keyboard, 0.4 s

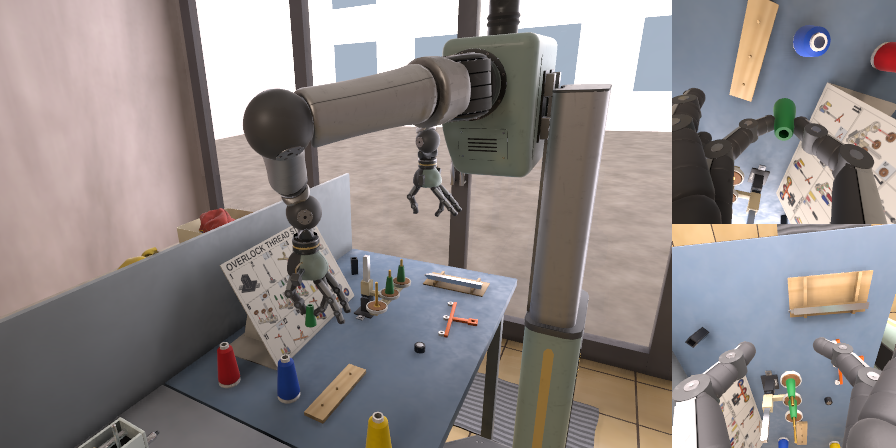R 282 454 1400, 0 100 0, 85 0 -53, 56, tips 0 -38 145, 23 102 129, 0 36 146, -23 103 129. L -84 511 885, -1 100 0, -96 -1 28, 13, tips 0 16 144, 23 -80 145, 0 -14 146, -23 -81 143. Base. Camera 701, -2 33 94, 100 5 0

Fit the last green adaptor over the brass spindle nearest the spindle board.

L> d61 r21 w68 j1 x13 index 0 2 1 ring 0 4 2
